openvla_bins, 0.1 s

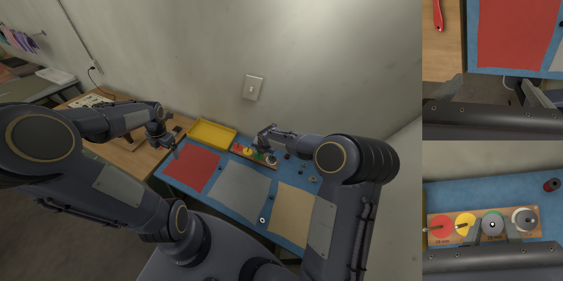R 279 51 783, 20 31 93, 88 36 -31, 37. L -204 50 638, 0 66 75, 88 35 -31, 110. Base. Camera 1541, 0 -66 -76

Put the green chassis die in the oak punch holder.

128 129 129 128 128 128 64 128 128 128 128 128 128 255 128 128 128
